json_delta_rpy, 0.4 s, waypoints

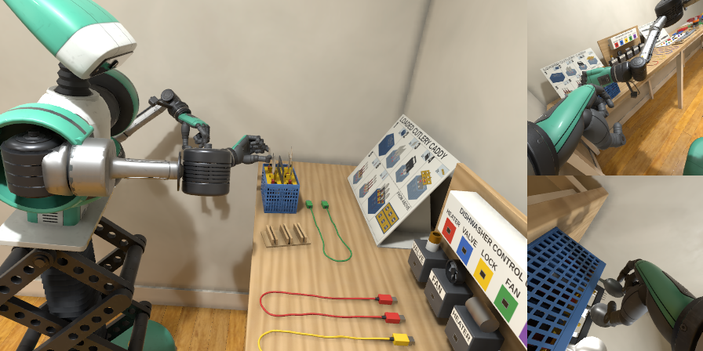R 544 208 149, 99 -8 8, 7 100 3, 26, tips 16 18 107, 16 74 108, 6 43 70, -10 42 61, -22 41 56. L 303 284 122, 9 -48 -87, -76 53 -37, 19, tips 16 -23 107, 17 -71 108, 6 -43 74, -10 -41 66, -21 -40 59. Base. Camera 342 -846 583, 15 89 -43, 99 -13 7

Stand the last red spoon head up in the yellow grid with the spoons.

{"right": {"position": {"x": -6.2, "y": 0.3, "z": -0.4}, "thumb": {"thumb_x": 0.0, "thumb_y": 0.5, "thumb_z": -1.0}, "index": {"index_x": -0.3, "index_y": 0.2, "index_z": -0.1}, "middle": {"middle_x": 0.0, "middle_y": 0.4, "middle_z": 3.7}, "ring": {"ring_x": 0.0, "ring_y": 0.0, "ring_z": 3.1}, "little": {"little_x": 0.1, "little_y": 0.1, "little_z": 1.3}}, "left": {"grip": 0.21, "thumb": {"thumb_x": 0.0, "thumb_y": 0.4, "thumb_z": -0.3}, "index": {"index_x": 0.0, "index_y": -0.1, "index_z": 0.0}, "middle": {"middle_x": 0.0, "middle_y": 0.0, "middle_z": 0.1}, "ring": {"ring_x": 0.0, "ring_y": 0.0, "ring_z": -0.5}, "little": {"little_x": 0.3, "little_y": 0.0, "little_z": 0.1}}, "base": {"forward": -0.1, "left": -0.1, "turn_left": 0.0}}
